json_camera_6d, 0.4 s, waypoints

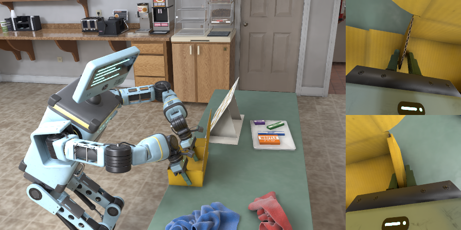R 76 303 1602, 47 85 26, -21 39 -90, 14. L 124 220 1811, 44 86 25, -26 39 -88, 24. Base. Camera 952, -5 -91 -40
{"right": {"position": [0.076, 0.303, 1.602], "rotation": [0.859, -0.366, -0.359, -0.209, 0.389, -0.897], "gripper": 0.014}, "left": {"position": [0.124, 0.220, 1.811], "rotation": [0.860, -0.326, -0.394, -0.257, 0.390, -0.884], "gripper": 0.024}, "base": [0.000, 0.000, 0.000]}

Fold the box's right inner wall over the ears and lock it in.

{"right": {"position": [0.079, 0.308, 1.602], "rotation": [0.856, -0.371, -0.360, -0.207, 0.392, -0.896], "gripper": 0.009}, "left": {"position": [0.124, 0.228, 1.819], "rotation": [0.863, -0.322, -0.389, -0.250, 0.397, -0.883], "gripper": 0.024}, "base": [0.000, 0.000, 0.000]}
